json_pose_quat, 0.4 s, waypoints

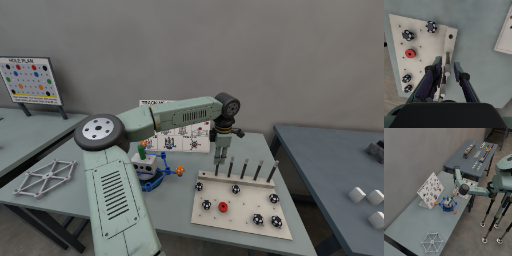R 638 -240 139, 0 0 -100, 97 -22 0, 26. Base. Camera 242 -22 581, 81 -21 -55, -25 -97 0
{"arm": {"position": [0.638, -0.240, 0.139], "rotation": [0.000, -0.782, -0.623, 0.000], "gripper": 0.026}, "base": [0.000, 0.000, 0.000]}

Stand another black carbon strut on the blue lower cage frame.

{"arm": {"position": [0.637, -0.240, 0.136], "gripper": 0.000}}
